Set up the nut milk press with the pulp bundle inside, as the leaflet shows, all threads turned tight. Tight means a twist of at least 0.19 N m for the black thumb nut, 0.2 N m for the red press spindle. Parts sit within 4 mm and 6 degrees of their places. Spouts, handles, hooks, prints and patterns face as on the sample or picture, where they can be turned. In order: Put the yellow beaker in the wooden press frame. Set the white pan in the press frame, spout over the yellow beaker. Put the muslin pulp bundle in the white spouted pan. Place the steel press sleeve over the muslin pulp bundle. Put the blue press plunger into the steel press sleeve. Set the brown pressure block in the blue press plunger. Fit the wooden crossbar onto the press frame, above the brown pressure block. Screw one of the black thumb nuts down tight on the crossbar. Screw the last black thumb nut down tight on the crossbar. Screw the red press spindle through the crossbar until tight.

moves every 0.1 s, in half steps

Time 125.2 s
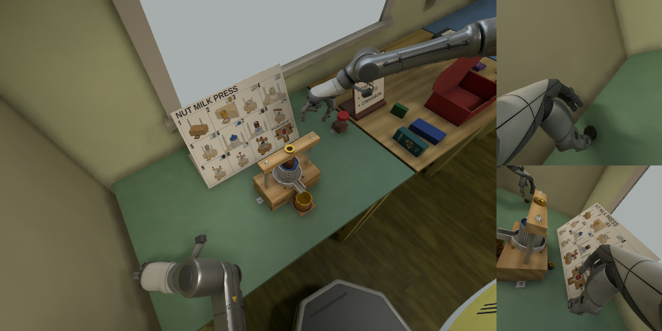C555 R543658408491599492400491501034t513517634i517588635m506547580r489544572e642573377 L421679287476596514597524502059t512487634i526412636m507411636r489457571e490645197

R452548474474474499500t500501500i499495500
R450546473478476499500i500497500
R447544470484482501500i500497500
R446542466492490500500t500499500
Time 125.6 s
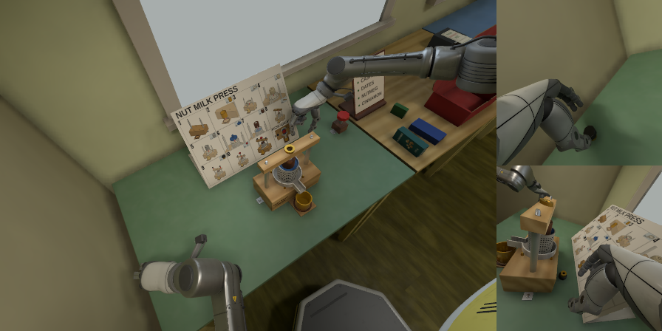C555 R532668402494596474402490485031t513518634i516583635m506547580r489544572e623589373 L421679287476596514597524502059t512487634i526412636m507411636r489457571e490645197

R448538464498498500500t500511499i501487498m500500498r500500498
R450534467t500501500i500499500m501500500r500499500
R453530470m500500501r500499500e443518480
R459526473t499496501r500500501e447514481
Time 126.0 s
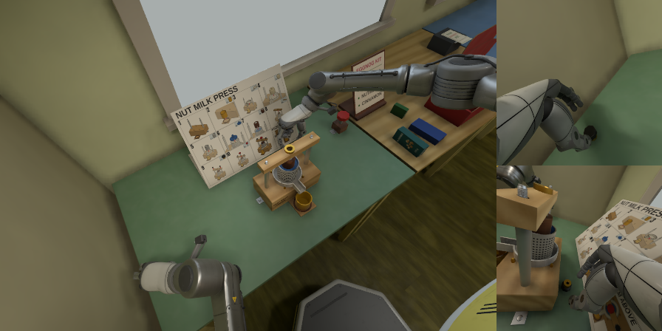C555 R521676395495596472402490484026t514521634i516579635m507547580r489543571e611594368 L421679286476596514597524502059t512487634i526412636m507411636r489457571e490645197

R464522476t500499500e453516480
R474520480e461516480
R483516484
R494508491
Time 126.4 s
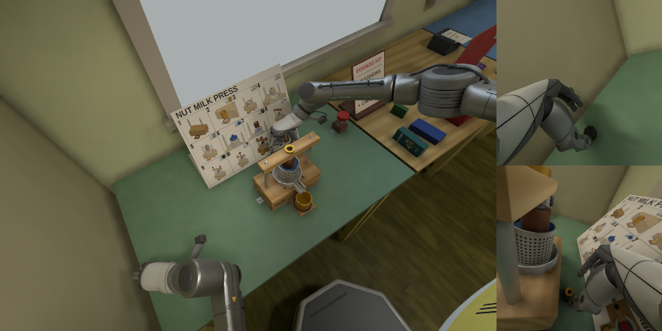C555 R514681391495596473402490485028t514520634i516581635m506547580r489543571e604597365 L421679287476596514597524502059t512487634i526412636m507411636r489457571e490645197

R499502496
R502498498
hold
hold
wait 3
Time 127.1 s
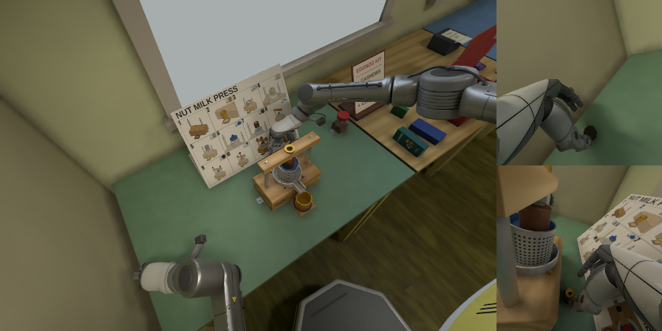C555 R513682391494596473402490485028t514520634i516581635m506547580r489543571e603597364 L421679287476596514597524502059t512487634i526412636m507411636r489457571e490645197

R506496499
hold
hold
hold
R506506493t500502500i500498500
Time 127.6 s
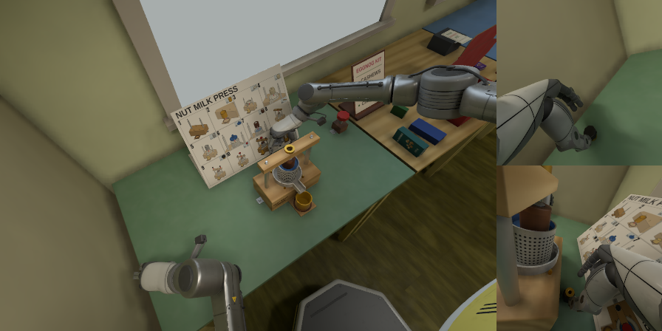C555 R514682391494596473402490485028t514520634i516581635m506547580r489543571e603597365 L421679287476596514597524502059t512487634i526412636m507411636r489457571e490645197

R508514491t500501500i500499500
R508520491500500502500t501512498i501489498m500500498r500500498
R508522493t500501500i500499500m501500500r499500500
R505522495t500501501i499498501m500500501r500500501
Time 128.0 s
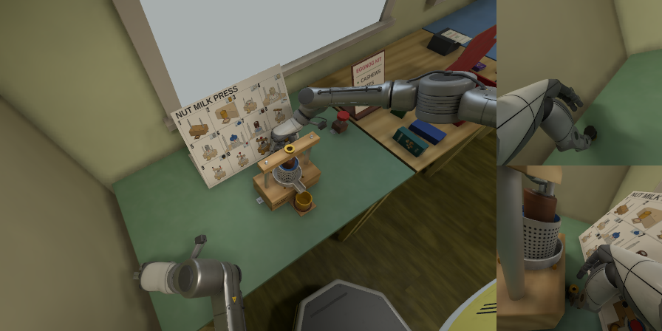C555 R515686390494596473402489485018t515527633i517575634m507547579r489543570e603600363 L421679287476596514597524502059t512487634i526412636m507411636r489457571e490645197

R503518497t500511498i501488498m500500499r500500499
R503514497t500499500i500499500m499500500r501500500
R505506497t500498500
Rm500500501r500500501
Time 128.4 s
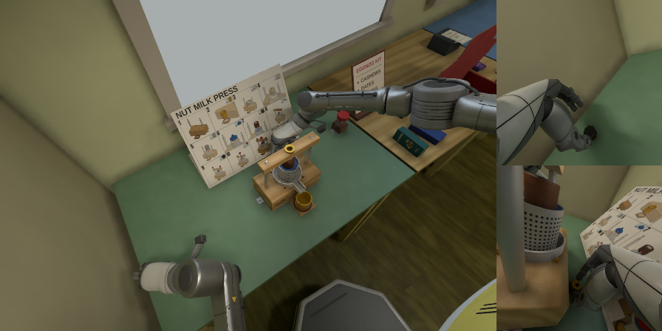C555 R514690389494596472402489485017t515527633i517574635m506547580r490543571e600602361 L421679287476596514597524502059t512487634i526412636m507411636r489457571e490645197

hold
hold
R502498498t500501500i499499500
Rt501504500i500496500
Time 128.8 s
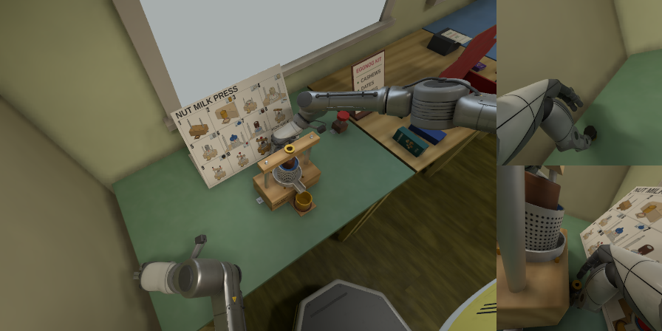C555 R515690390494596473402489485020t514525634i516576635m507547580r489543571e600602361 L421679287476596514597524502059t512487634i526412636m507411636r489457571e490645197

hold
Ri500495500
Rt501503501i500495500
Ri500495500
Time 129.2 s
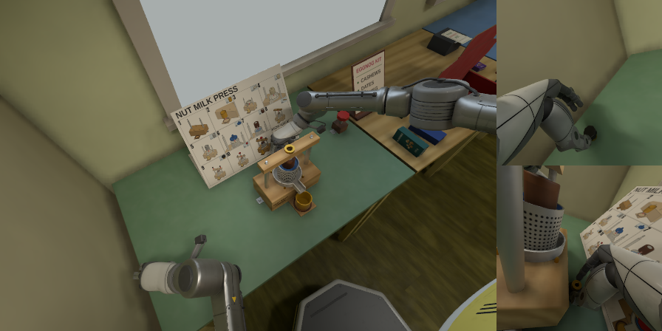C555 R514690390494596473402489485014t515529634i517571635m507547580r489543571e600602361 L421679287476596514597524502059t512487634i526412636m507411636r489457571e490645197

Rt500503500i500495500
Rt500499500i500495500
Rt500502499i500498499
Rt501508498i501494498m500500499r500500499
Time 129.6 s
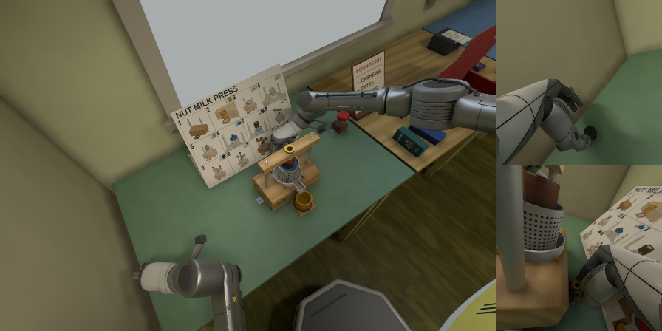C555 R514690390494596473402489485011t515530634i517567636m507547580r489543571e600602361 L421679287476596514597524502059t512487634i526412636m507411636r489457571e490645197

Rt501514497i501490497m500500496r500500497
Rt501516496i502487496
Rt501514496m500500497r500500497
Rt501514496i502487495m500500497r500500497
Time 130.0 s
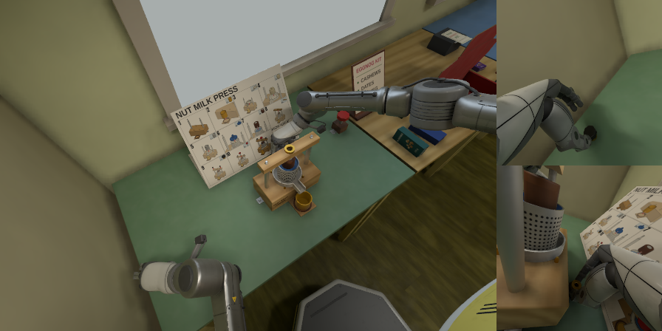C555 R514690390494596473402489485007t516533634i517565635m507547576r489543568e600602361 L421679287476596514597524502059t512487634i526412636m507411636r489457571e490645197

Rt501514497i502487496m500500497r500500497
Rt501514496m500500497r500500497
Rt501514496m500500497r500501497
Rt501514496m500500497r500501497
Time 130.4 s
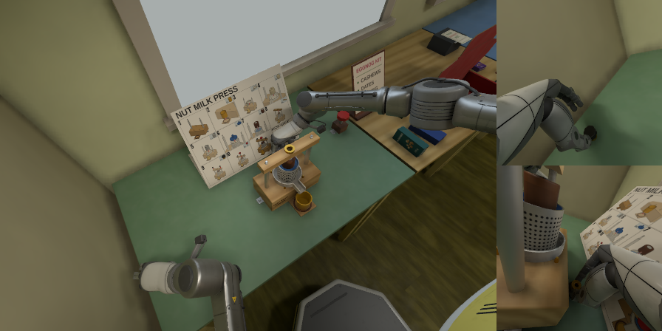C555 R514690390494596473402489485007t516534634i517565635m507548573r489544564e600602361 L421679287476596514597524502059t512487634i526412636m507411636r489457571e490645197

Rt501513496m500500497r500501497
Rt501513496m500500497
Rt501513496m500501497r500501498
Rt501513496
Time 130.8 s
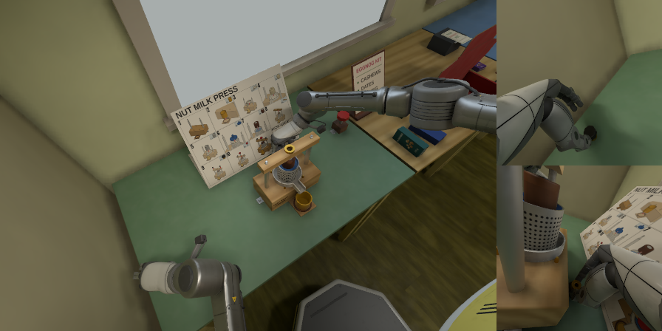C555 R514690390494596473402489485007t516534634i517565635m507548568r489545561e600602361 L421679287476596514597524502059t512487634i526412636m507411636r489457571e490645197

Rt501513496r500502499
Rt500513496
Rt500513496
R505496497t500513496
R508488502t500513496
R515478507t500513496
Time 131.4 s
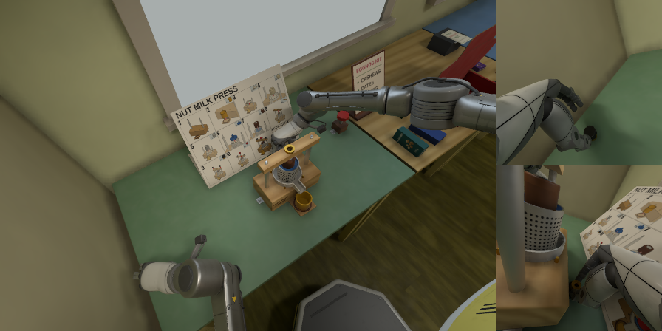C555 R515689390494596473402489485007t516533634i517565635m507549568r489547560e601602361 L421679287476596514597524502059t512487634i526412636m507411636r489457571e490645197

R527472516t500513496
R542472523t500513496e530482521
R559476529t500513496e538482522
R569478533500500498500t500513496e549486521
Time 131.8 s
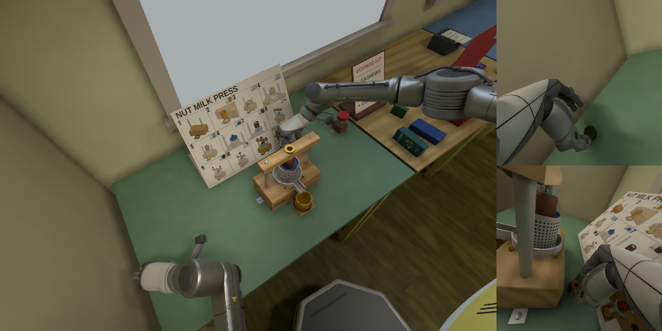C555 R522684395494596473402489484007t516533634i517565635m507549568r489547560e609598366 L421679287476596514597524502059t512487634i526412636m507411636r489457571e490645197

R568484529504506493500t500513496e559480523
R561488519507514485500t500513496
R552488513511520478500t500513496
R543490507514522474500t500513496
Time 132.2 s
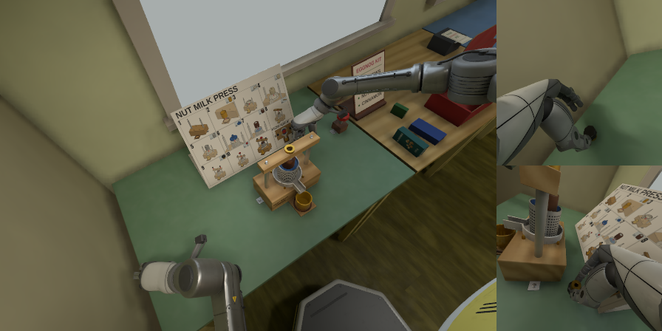C555 R535682400501598478400500493007t516533634i517565635m507549568r489547560e623591372 L421679287476596514597524502059t512487634i526412636m507411636r489457571e490645197

R540492504516524475500t500513496
R540494502518526475500t500513496
R543494501520526476500t500513496
R544494497520524476500t500513496
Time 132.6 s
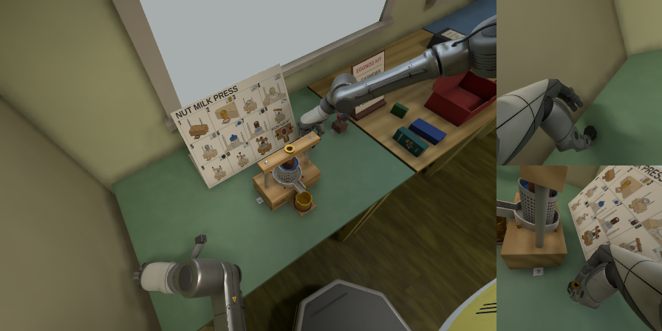C555 R544681402517598489402518512007t516533634i517565635m507549568r489547560e626575376 L421679287476596514597524502059t512487634i526412636m507411636r489457571e490645197

R542494495519524477500t500513496
R542496493519524477500t500513496
R543498491521524478500t500513496
R541498488523524478500t500513496
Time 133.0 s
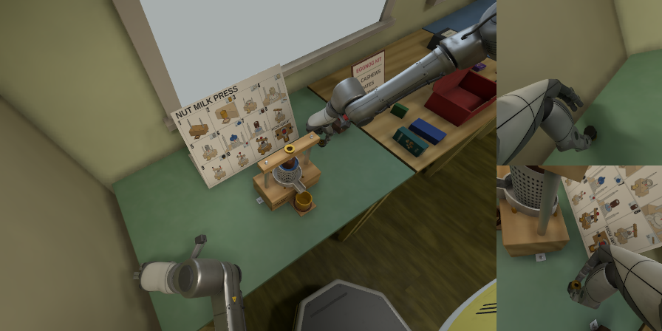C555 R554680401532595498410531532007t516533634i517565635m507549568r489547560e628569377 L421679287476596514597524502059t512487634i526412636m507411636r489457571e490645197

R541498488525524481500t500513496
R540498486526524481500t500513496
R538500484526522481500t500513496e492510498
R539500480526522481500t500513496e488512498
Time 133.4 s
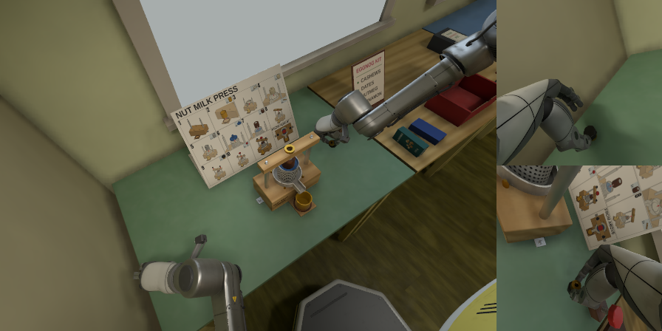C555 R563680399545589509422534553007t516533634i517565635m507549568r489547560e630571377 L421679287476596514597524502059t512487634i526412636m507411636r489457571e490645197

R538500477528520481500t500513496e484516497
R538504475528520481500t500513496e474516497
R538504475530520482500t500513496
R536504475530520482500t500513496
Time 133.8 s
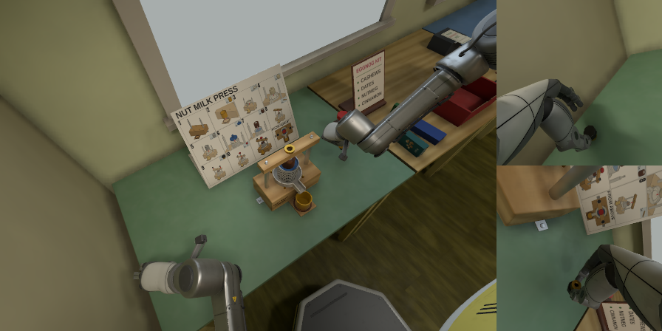C555 R571680395558580519435530570007t516533634i517565635m507549568r489547560e627574377 L421679287476596514597524502059t512487634i526412636m507411636r489457571e490645197

R536506473530518484500t500513496
R535508471532518484500t500513496
R533512468532518484500t499513496
R531514468534516485500t499513496
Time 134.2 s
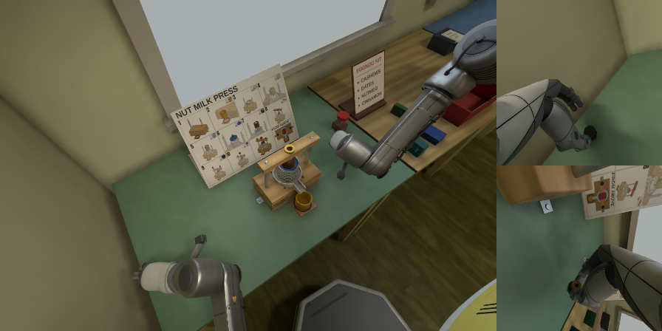C555 R578681390568568527449518584007t516533634i517565635m507549568r489547560e621582374 L421679287476596514597524502059t512487634i526412636m507411636r489457571e490645197

R529518467534514485500t499513496
R527522469532514484500t499513496
R522528474525510489500t499513496e463554472
R516528483518506494500t499513496
